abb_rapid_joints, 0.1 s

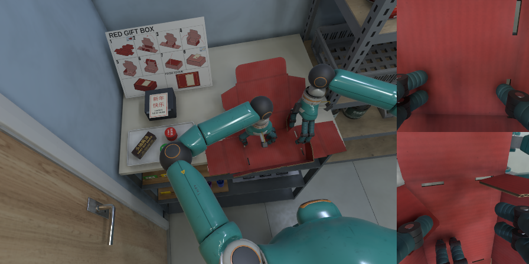R joints 95 41 -65 83 106 -93 -122, 464 -39 71, -27 18 -95, -96 -10 25, 65, tips 0 -41 145, 12 41 146, -12 41 147. L joints 90 49 -69 100 87 -89 -20, 472 96 17, 0 -3 -100, -1 100 -3, 71, tips 0 44 145, 12 -44 146, -12 -45 146. Torso joints 461. Base. Camera 42 249 929, 48 7 -87, -8 -99 -12
T_ROB_R: MoveAbsJ [94.6,41.1,-65.2,82.9,106.3,-93.3,-121.5], vmax, fine, tool0;
T_ROB_R: g_MoveTo 64.6;
T_ROB_R: Set_thumb [0.0,-40.5,145.4];
T_ROB_R: Set_index [11.5,41.1,146.5];
T_ROB_R: Set_middle [-11.5,41.4,146.8];
T_ROB_L: MoveAbsJ [89.6,48.5,-68.6,99.6,87.1,-88.5,-19.7], vmax, fine, tool0;
T_ROB_L: g_MoveTo 71.3;
T_ROB_L: Set_thumb [0.0,43.9,145.1];
T_ROB_L: Set_index [11.5,-44.3,145.8];
T_ROB_L: Set_middle [-11.5,-44.6,145.9];
Set_torso [461.5];
Set_base [0.0,0.0,0.0];

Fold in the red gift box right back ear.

T_ROB_R: MoveAbsJ [95.2,41.1,-67.9,88.7,98.6,-86.0,-116.6], vmax, fine, tool0;
T_ROB_R: g_MoveTo 64.8;
T_ROB_R: Set_thumb [0.0,-40.4,145.4];
T_ROB_R: Set_index [11.5,40.6,146.3];
T_ROB_R: Set_middle [-11.5,41.2,146.7];
T_ROB_L: MoveAbsJ [89.3,48.0,-69.5,99.3,86.4,-88.7,-19.7], vmax, fine, tool0;
T_ROB_L: g_MoveTo 70.8;
T_ROB_L: Set_thumb [0.0,44.4,145.4];
T_ROB_L: Set_index [11.5,-43.3,146.9];
T_ROB_L: Set_middle [-11.5,-43.2,146.2];
Set_torso [460.6];
Set_base [0.0,-0.1,0.0];
